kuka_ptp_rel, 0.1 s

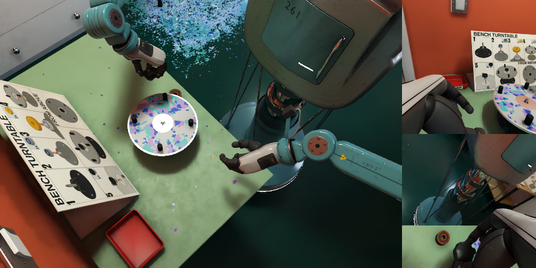R joints 76 53 -90 94 107 -79 -99, 398 -255 160, 11 -9 -99, -71 69 -14, 16, tips 15 26 124, 16 69 125, 6 45 63. L joints 53 52 -93 124 -4 -39 126, 390 59 152, 3 -71 -71, -100 -4 0, 17, tips 16 -25 124, 15 -70 126, 7 -44 74. Torso joints 364. Base. Camera 666 201 899, -31 -28 -91, -73 68 4

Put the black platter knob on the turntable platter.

R: PTP_REL {A1 1.51, A2 -5.28, A3 -1.75, A4 -3.08, A5 -0.88, A6 -3.83, A7 -7.80}
R: GRIP(0.6)
L: PTP_REL {A1 -0.04, A2 -0.01, A3 0.00, A4 -0.04, A5 -0.05, A6 0.03, A7 0.02}
L: GRIP(16.6)
